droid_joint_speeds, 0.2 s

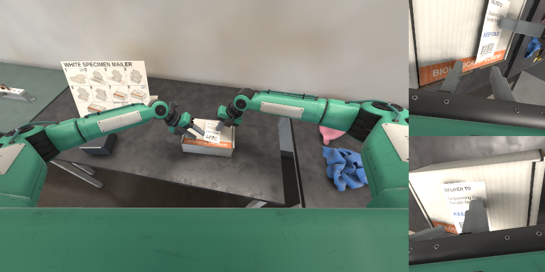R joints 72 35 -93 94 85 -55 64, 592 -67 895, 4 42 -91, -11 -90 -42, 0. L joints 60 39 -81 100 98 -50 40, 534 30 920, -8 -70 -71, -8 -70 71, 46. Torso joints 718. Base. Head 0 55. Camera 128 0 1497, 57 0 -82, 0 -100 0

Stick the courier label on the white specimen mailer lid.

[0.14, -0.07, -0.06, 0.11, -0.11, -0.23, 0.27, 1.00, 0.09, 0.44, 0.22, 0.24, 0.29, -0.27, -0.16, 0.52, 0.000, 0.000, 0.000, 0.00, 0.00, 0.00]
